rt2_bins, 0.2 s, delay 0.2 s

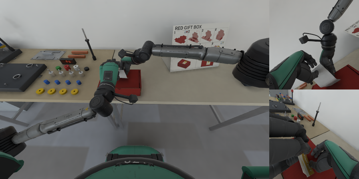R 547 69 899, -14 29 -95, 87 50 2, 16, tips 15 31 124, 21 62 126, 4 62 125, -13 63 121, -28 65 110. L 488 84 979, 80 -3 -59, -59 1 -80, 16, tips 15 -33 123, 21 -64 126, 5 -64 126, -13 -64 121, -28 -66 110. Base. Head 0 45. Camera 137 -1 1277, 61 0 -80, 0 -100 0

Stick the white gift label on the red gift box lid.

0 128 128 128 128 128 128 211 128 128 128 128 128 128 128 128 128 128 128 128 128 128 128 143 160 127 128 135 123 205 128 129 128 128 128 128 128 128 128 128 128 128 128 128 128 128 128 128 128 128
